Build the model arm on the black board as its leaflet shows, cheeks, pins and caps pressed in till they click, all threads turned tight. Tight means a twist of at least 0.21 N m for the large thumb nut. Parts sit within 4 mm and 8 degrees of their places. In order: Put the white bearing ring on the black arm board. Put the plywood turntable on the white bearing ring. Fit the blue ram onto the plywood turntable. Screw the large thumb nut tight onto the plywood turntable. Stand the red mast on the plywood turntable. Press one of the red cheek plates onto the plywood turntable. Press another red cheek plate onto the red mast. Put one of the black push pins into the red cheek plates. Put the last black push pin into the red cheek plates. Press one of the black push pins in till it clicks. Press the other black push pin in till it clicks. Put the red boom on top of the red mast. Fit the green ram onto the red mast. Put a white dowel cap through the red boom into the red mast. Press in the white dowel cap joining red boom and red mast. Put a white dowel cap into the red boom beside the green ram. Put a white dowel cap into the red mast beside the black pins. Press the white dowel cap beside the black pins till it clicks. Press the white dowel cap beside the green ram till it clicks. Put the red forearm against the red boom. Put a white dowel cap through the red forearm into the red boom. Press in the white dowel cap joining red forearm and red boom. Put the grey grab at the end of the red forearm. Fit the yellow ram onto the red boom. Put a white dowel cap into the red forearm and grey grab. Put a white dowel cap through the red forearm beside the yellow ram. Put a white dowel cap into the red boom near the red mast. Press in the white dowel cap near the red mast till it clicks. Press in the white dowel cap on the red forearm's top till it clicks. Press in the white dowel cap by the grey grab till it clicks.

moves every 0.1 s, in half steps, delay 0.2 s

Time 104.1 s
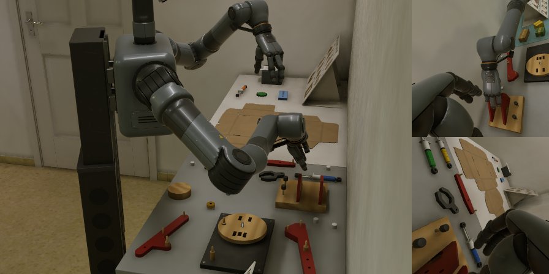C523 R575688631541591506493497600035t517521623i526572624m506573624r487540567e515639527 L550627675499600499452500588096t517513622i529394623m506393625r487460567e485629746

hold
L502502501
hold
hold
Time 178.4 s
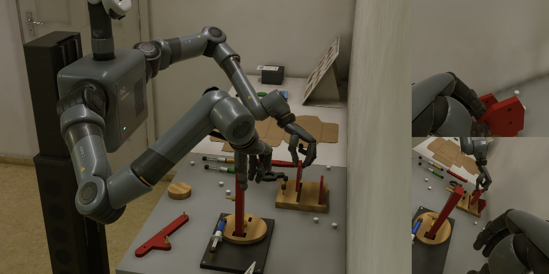C523 R524648528499600500556501583031t517523623i526570625m506570624r487540567e440647507 L572686626488590458404501528003t517463623i524444624m506444624r487460558e505609721

L434486402496502501500
L429484405495498503500m500517491r500498499e525524466
L426478408496496507500e528514456
L423472409501496511500e531504447
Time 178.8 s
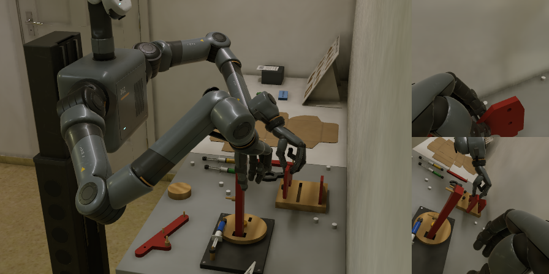C523 R524648528499600500556501583031t517523623i526570625m506570624r487540567e440647507 L558682604487588455405501530003t517463623i524444624m506444624r487458557e509614715

L423474411504496514500e535496435
L425496418507498517500e533504428
L429522426509500519500e530510423
L453554450505500518500e518526443
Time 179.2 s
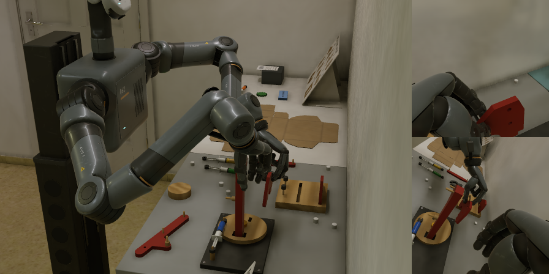C523 R524648528499600500556501583031t517523623i526570625m506570624r487540567e440647507 L540679585479588457404490527002t517463623i524444624m506445624r486457556e516615701

L475576478501498517500e506542468
L491562495499498510500
L495542503499498504500
L497520503499498502500
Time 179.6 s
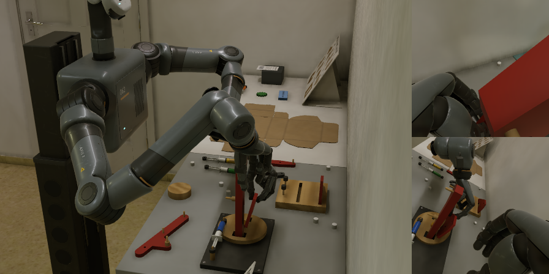C523 R524648528499600500556501583031t517523623i526570625m506570624r487540567e440647507 L533692578469586459406478526002t517463623i524444624m506445624r486457556e519622693

L498508501
L500502500
hold
hold
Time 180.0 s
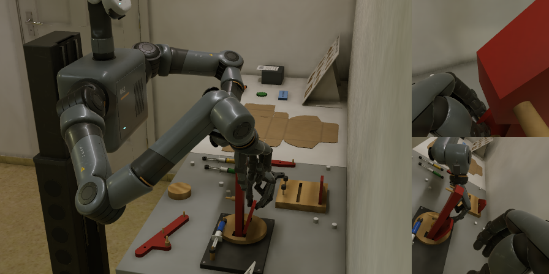C523 R524648528499600500556501583031t517523623i526570625m506570624r487540567e440647507 L532694578469585459406477525002t517463623i524444624m506445624r486457556e518624693

hold
L498500501499502496500
L495500503498502493500
L495502503497502495500
L498504501499502498500t505469485m500517490
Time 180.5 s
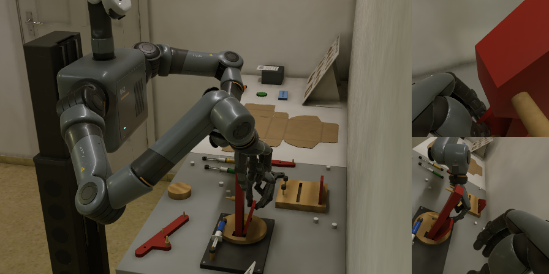C523 R524648528499600500556501583031t517523623i526570625m506570624r487540567e440647507 L532695578471586458405480526002t517463623i524444624m506445624r486457556e518625693

L500506500
L500504500
L500504500
L500504500500502500500
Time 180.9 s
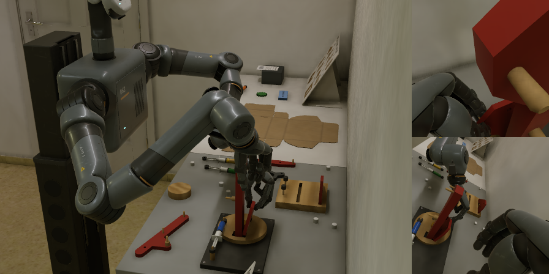C523 R524648528499600500556501583031t517523623i526570625m506570624r487540567e440647507 L532696579471586458406482527003t517463623i524444624m506445624r486457556e518626694

L502502501500504500500
L504500501500506500500
L504500501500508500500
L504502501500506500500
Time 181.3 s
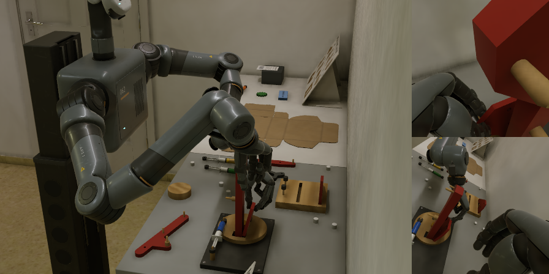C523 R524648528499600500556501583031t517523623i526570625m506570624r487540567e440647507 L532696579470586459406481529002t517463623i524444624m506445624r486457556e518626694

L501502502502500501500
L498502501502496499500
L496502499502494499500
L498502499502494499500
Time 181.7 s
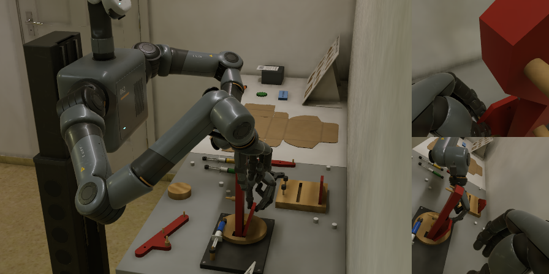C523 R524648528499600500556501583031t517523623i526570625m506570624r487540567e440647507 L532697579470587460407481531002t517463623i524444624m506445624r486457556e518626693

L498502499503494497500
L496502499502492494500
L492502500501494490500
L487502500500500485500
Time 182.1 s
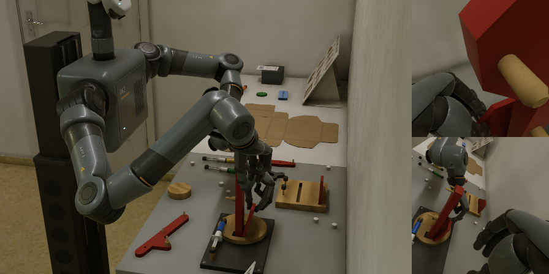C523 R524648528499600500556501583031t517523623i526570625m506570624r487540567e440647507 L532697578474588460405483526002t517463623i524444624m506445624r486457556e518627692

L487504502499502483500e498510501
L487504502496502484500
L487504502498504487500
L491504501498502487500
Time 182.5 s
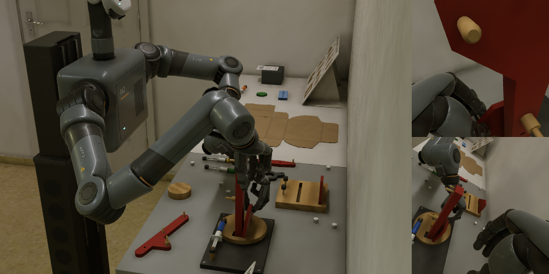C523 R524648528499600500556501583031t517523623i526570625m506570624r487540567e440647507 L529697579484590460404495527003t517464623i524444624m506445624r486457556e517630693

L494504500497500491500
L496502501499500496500
hold
Li499518491m500518489
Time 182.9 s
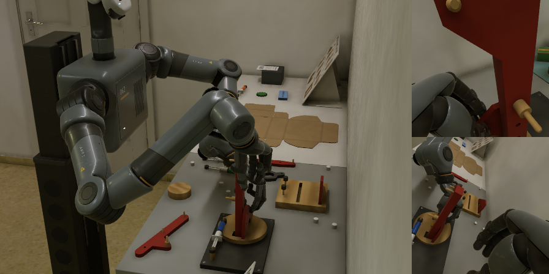C523 R524648528499600500556501583031t517523623i526570625m506570624r487540567e440647507 L528698579490590459404502528003t517463623i524444624m506445624r486457556e516632693

hold
L500502500
L500506500
L500510500
L500514500
